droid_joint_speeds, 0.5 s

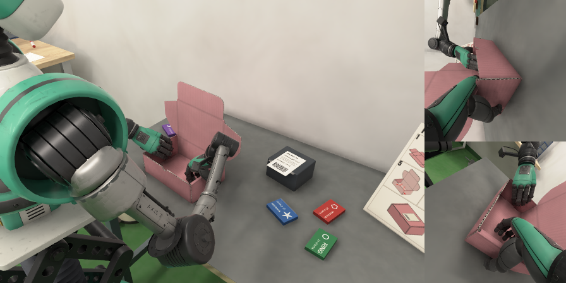R joints 24 23 -32 91 58 -79 -62, 430 -84 800, 3 -8 -100, -1 100 -8, 66, tips 15 9 124, 20 90 124, 4 89 125, -13 81 122, -28 83 109. L joints 25 56 -58 108 56 -20 -62, 451 126 811, 66 -3 -75, 0 100 -4, 8, tips 16 -36 123, 21 -58 125, 4 -60 124, -13 -59 122, -28 -58 110. Torso joints 314. Base. Camera -119 -643 1510, 61 56 -56, 68 -73 0

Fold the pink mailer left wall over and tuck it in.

[0.00, 0.00, 0.00, 0.00, 0.00, 0.00, 0.00, 0.35, 0.000, 0.000, 0.000, 0.000, 0.000, 0.000, 0.000, 0.000, 0.000, 0.000, 0.000, 0.000, 0.000, 0.000, 0.000, 0.00, 0.00, 0.00, 0.01, -0.01, 0.00, 0.01, 1.00, 0.003, -0.036, -0.020, -0.001, 0.021, -0.011, 0.000, 0.010, -0.005, 0.001, 0.008, -0.001, 0.002, 0.006, -0.002, 0.000, 0.000, 0.000, 0.000]
